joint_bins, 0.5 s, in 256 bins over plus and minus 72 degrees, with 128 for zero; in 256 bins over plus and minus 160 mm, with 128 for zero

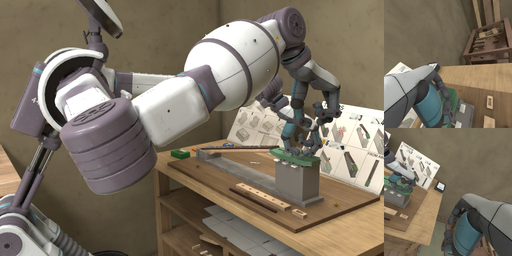R joints 149 97 -99 121 83 -77 25, 562 -523 347, -1 0 -100, 100 0 -1, 6, tips 24 39 134, 26 77 135, 9 54 93. L joints 109 11 -83 94 54 -71 49, 730 -243 176, 0 0 -100, -82 58 0, 0, tips 24 -42 134, 27 -72 135, 9 -55 84. Torso joints 426. Base. Camera -19 -1274 566, 33 92 -23, 94 -35 -4

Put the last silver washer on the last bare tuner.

128 128 128 128 128 128 128 13 128 128 128 128 128 128 128 128 128 127 128 128 128 127 128 128 0 128 128 128 128 128 128 128 128 128 128 128 128 128
